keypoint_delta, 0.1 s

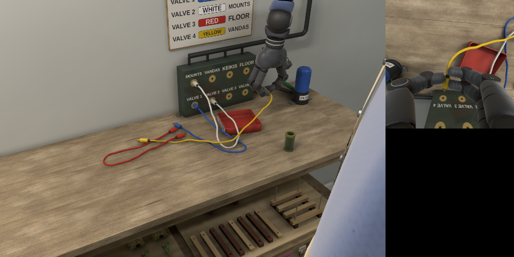R 243 543 1135, -7 99 10, -89 -1 -45, 4, tips 0 -20 158, 15 5 160, -15 7 161. Camera 650, -1 52 86, 100 3 0

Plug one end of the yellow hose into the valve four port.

R495526534493498506502499508t500514493i500490494m500489494
